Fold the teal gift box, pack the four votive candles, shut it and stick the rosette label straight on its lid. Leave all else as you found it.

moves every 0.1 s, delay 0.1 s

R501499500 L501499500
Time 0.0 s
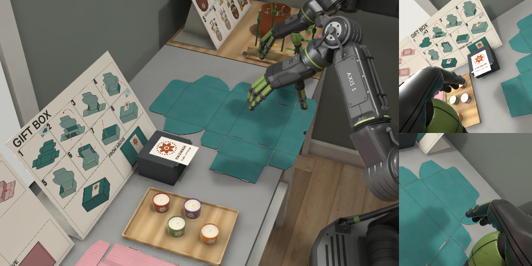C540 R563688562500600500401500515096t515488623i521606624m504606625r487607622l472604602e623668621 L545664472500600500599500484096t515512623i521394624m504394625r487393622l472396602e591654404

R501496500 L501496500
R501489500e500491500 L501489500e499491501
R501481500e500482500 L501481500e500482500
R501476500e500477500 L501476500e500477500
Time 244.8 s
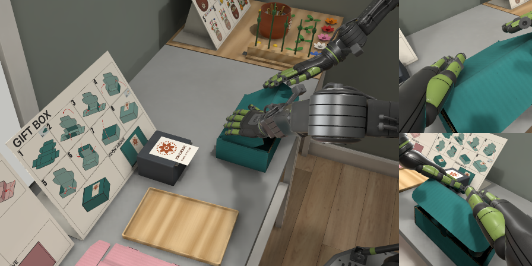C540 R573698522481589458402479499030t556604574i527643597m504653602r483645597l460624584e658642595 L544713499530590531575498434029t555396574i527356596m504347602r482355598l460377585e557623406

R505496494506495502500 L494502506493502502500t499500500e503483533
R505496494506495502500 L494501505494502502500e502492523
R505496493507494502500 L494503506493503502500e501498520
R506495492509493502500 L493506508492504502500e500504522
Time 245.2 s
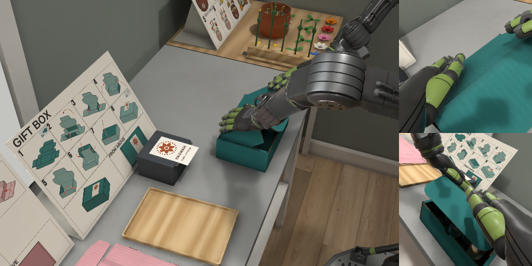C540 R575697520482592465404476488030t556604574i527643597m504653602r483645598l460624584e657640594 L541714502529594520572492431029t554396574i527356596m504347602r482355598l460377585e558615420

R508495490511491503500 L493509509491504502500t502500500e499510519
R509495488513489503500 L497510506494503502500e498512512
R510496487514489503500 L500511501498501502500e499508508
R512502482513489503500 L501508499
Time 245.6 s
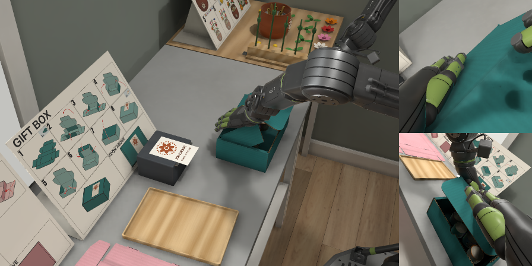C540 R578696516481596479408476470030t556604574i527643597m504653602r483645598l460624584e654635593 L538718505527596509569487429030t556396574i527356596m504347602r482355597l460377585e558617428

R513511479511491503500 Lt501500500
R511518480507494502500e481513492
R509522482e484518492 Lt499500501
R505516488 Lt497499501
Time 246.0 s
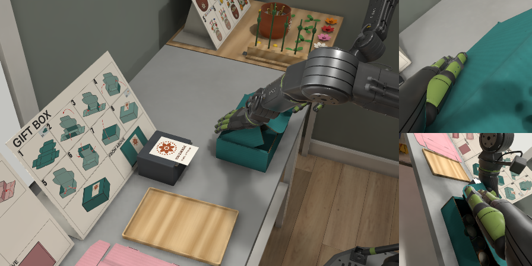C540 R582701509480597490412477458030t556604574i527643597m504653602r483645598l460624584e646636590 L538720505526596509570488429030t557396574i527356596m504347602r482355597l460377585e558618429

hold
R501499499
Lt502501500
Lt501501500
L502500499e496511490
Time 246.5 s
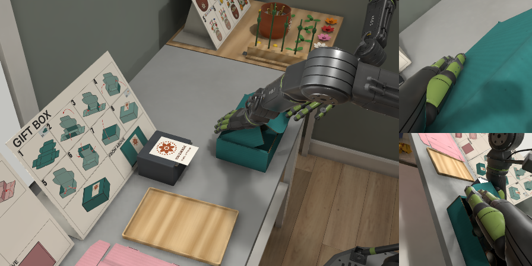C540 R583705506480597490412478457030t556604574i527643597m504653602r483645598l460624584e644640589 L538720505526596509570488429029t555396575i527356596m504347602r482355597l460377585e558618429

Le493521481
Lt502500500e493526479
Le495527478
Lt500500499e496529482
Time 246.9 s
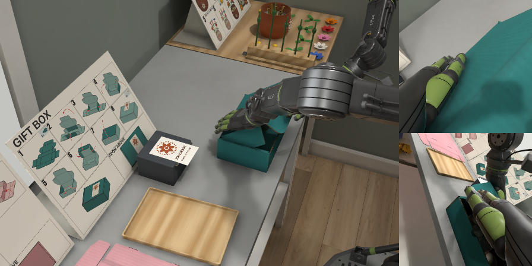C540 R583705506480597490412478457030t556604574i527643597m504653602r483645598l460624584e644640589 L538720505527596509570487429030t556397575i527356596m504347602r482355597l460377585e556625422

Lt499500500e498528482
L501500499t499500500e499528484
Lt502500500e501529486
Le502530488
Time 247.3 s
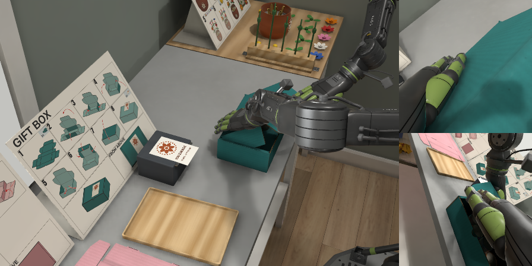C540 R583705507480597490412478457030t556604574i527643597m504653602r483645598l460624584e644640589 L538720505527596509570488429030t556396574i527356596m504347602r482355597l460377585e555637414

Lt499500500e503531491
L501500499500501500500e504530493
Le505529495
L502500499500500501500e506529496
